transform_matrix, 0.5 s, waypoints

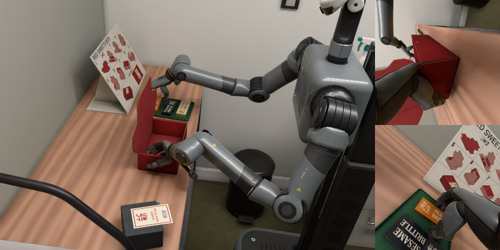R 685 -331 29, 1 -1 -100, 100 -1 1, 53, tips 17 12 123, 27 82 125, 6 82 124, -16 81 121. L 612 113 38, 77 5 -63, 0 100 9, 24, tips 17 -26 124, 25 -67 124, 6 -67 125, -14 -67 121. Base. Camera 389 1146 931, 8 -82 -56, -99 -14 6
right matrix: 0.005 1.000 0.009 0.685 1.000 -0.005 -0.007 -0.331 -0.007 0.009 -1.000 0.029; gripper: 0.053; thumb: 0.017 0.012 0.123; index: 0.027 0.082 0.125; middle: 0.006 0.082 0.124; ring: -0.016 0.081 0.121
left matrix: -0.634 0.003 0.773 0.612 0.070 0.996 0.053 0.113 -0.770 0.088 -0.632 0.038; gripper: 0.024; thumb: 0.017 -0.026 0.124; index: 0.025 -0.067 0.124; middle: 0.006 -0.067 0.125; ring: -0.014 -0.067 0.121
base: 0.000 0.000 0.000

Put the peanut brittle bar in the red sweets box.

right matrix: 0.005 1.000 0.001 0.685 1.000 -0.005 -0.005 -0.330 -0.005 0.001 -1.000 0.023; index: 0.027 0.081 0.125; ring: -0.016 0.082 0.121
left matrix: -0.635 0.003 0.772 0.612 0.070 0.996 0.054 0.112 -0.769 0.088 -0.633 0.038; thumb: 0.017 -0.026 0.123; middle: 0.006 -0.066 0.124
